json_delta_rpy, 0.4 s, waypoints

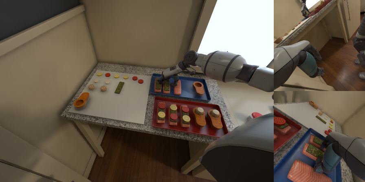R 616 -511 924, 1 -1 -100, 58 81 0, 24, tips 24 27 133, 25 89 135, 8 54 86. L 270 244 787, 5 -7 -100, -49 87 -8, 35, tips 22 -30 153, 30 -85 155, 6 -86 154. Base. Head -25 46. Camera 112 -34 1542, 63 -29 -72, -42 -91 0

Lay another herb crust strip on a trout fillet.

{"right": {"position": {"x": 0.5, "y": 0.8, "z": 8.4}, "rotation": {"roll": -0.2, "pitch": 0.1, "yaw": 0.5}, "grip": 0.23, "thumb": {"thumb_x": 0.0, "thumb_y": -0.9, "thumb_z": 0.0}, "index": {"index_x": -0.7, "index_y": 2.9, "index_z": 0.8}, "middle": {"middle_x": 0.0, "middle_y": 0.0, "middle_z": 0.8}}, "left": {"position": {"x": 0.5, "y": -0.3, "z": -0.2}, "thumb": {"thumb_x": -0.1, "thumb_y": -0.1, "thumb_z": 0.0}, "index": {"index_x": 0.7, "index_y": -0.6, "index_z": -0.8}, "middle": {"middle_x": 0.0, "middle_y": 0.2, "middle_z": -0.1}}, "base": {"forward": -0.3, "left": -0.2, "turn_left": 0.0}, "head": {"pan": 0.1, "tilt": 0.0}}
